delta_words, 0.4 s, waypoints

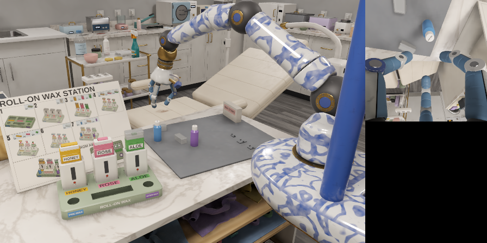R -93 448 1246, -19 97 12, -96 -16 -22, 53, tips 0 -34 147, 30 17 147, -30 17 147. Base. Camera 622, 0 39 92, 100 -1 0

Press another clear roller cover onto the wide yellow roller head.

R right 11 down 51 away 80 tipaway 2 cw 3 tipleft 3 open 1t500500500i500500500m500500500 B500500500
